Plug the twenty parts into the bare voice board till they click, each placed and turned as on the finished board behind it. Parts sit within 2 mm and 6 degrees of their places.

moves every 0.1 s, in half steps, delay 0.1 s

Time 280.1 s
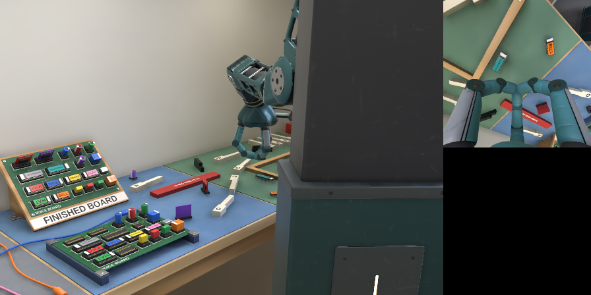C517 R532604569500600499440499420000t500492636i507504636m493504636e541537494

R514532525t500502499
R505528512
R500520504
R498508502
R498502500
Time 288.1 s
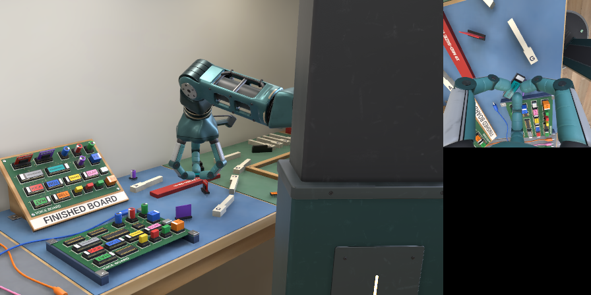C517 R490599514500600501516500401017t500479636i513507636m487508636e549545462

R405502397498444500500i500498500m500498500
R404504395498446500500i500498500m500498499
R405512397498450502500i500498500m500498499
R413524401498456502500i500498499m500498499
R430532421498464502500i500498499m500498499
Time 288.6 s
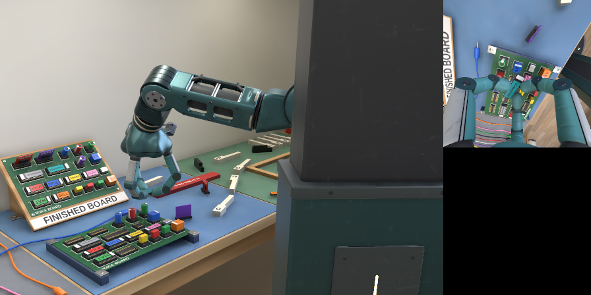C517 R464601485501600500563500422017t500479636i513507636m487508636e539544461

R452538446498476502500i500498499m500498499
R474542472498488502500i500498499m500498499
R491542489i500498499m500498499
R500534500i500498499m500498499
R500520502i500498499m500498499
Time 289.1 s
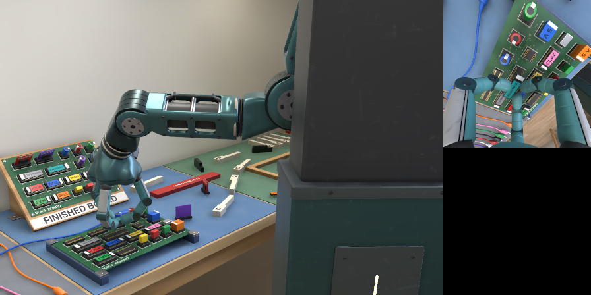C517 R456610475500600500574499433017t500479636i513507636m487508636e534543461

Ri500498500m500498500
Ri500498500m500498500
Ri500498500m500498500
Ri500498499m500498499
Ri500498499m500498499
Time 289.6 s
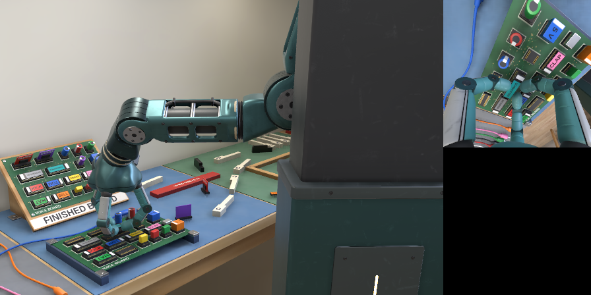C517 R456612476500600499574500432017t500479636i513507636m487508636e534543461

Ri500498499m500498499
Ri500498499m500498499
Ri500498499m500498499
Ri500498499m500498499
R500502500502498498500i500498499m500498499
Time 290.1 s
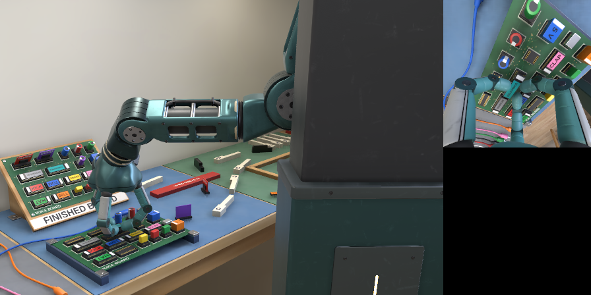C517 R456612476500600499574500432017t500479636i513507636m487508636e534543461

R500506500502496494500i500498500m500498500
R500508498502496494500i500498500m500498500
R500508496i500498500m500498500
R500508496i500498499m501498499
R500506498i500498499m501498499
